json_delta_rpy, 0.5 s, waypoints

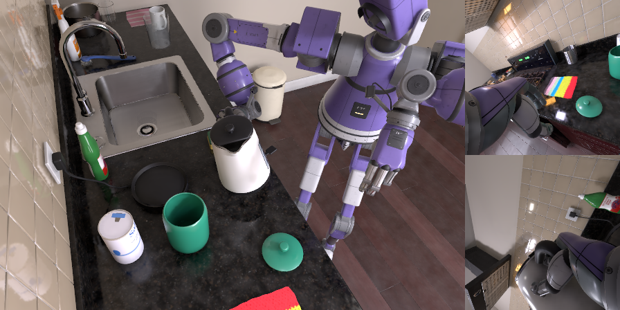R 325 -328 225, 72 58 39, 56 -81 17, 11, tips 15 13 124, 22 38 67, 5 40 64, -9 38 60. L 428 42 274, 10 -6 -99, -99 0 -10, 42, tips 15 -19 124, 23 -76 125, 7 -75 126, -10 -40 66. Camera 986 -66 888, -62 -25 -74, -38 92 0

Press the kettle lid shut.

{"right": {"position": {"x": 31.2, "y": -91.1, "z": 6.4}, "rotation": {"roll": 0.5, "pitch": 2.0, "yaw": 0.6}, "grip": 0.14, "thumb": {"thumb_x": 0.2, "thumb_y": -1.3, "thumb_z": 0.3}, "index": {"index_x": -5.0, "index_y": 3.1, "index_z": -2.8}, "middle": {"middle_x": 2.6, "middle_y": 0.3, "middle_z": -2.4}, "ring": {"ring_x": -1.4, "ring_y": 0.7, "ring_z": -4.7}}, "left": {"position": {"x": 21.4, "y": 115.9, "z": -0.7}, "rotation": {"roll": 2.6, "pitch": -1.8, "yaw": 0.1}, "thumb": {"thumb_x": -0.2, "thumb_y": -0.4, "thumb_z": 0.1}, "index": {"index_x": -0.1, "index_y": 0.1, "index_z": 0.6}, "middle": {"middle_x": 0.0, "middle_y": -0.2, "middle_z": 0.0}, "ring": {"ring_x": 0.0, "ring_y": 0.0, "ring_z": 0.1}}}
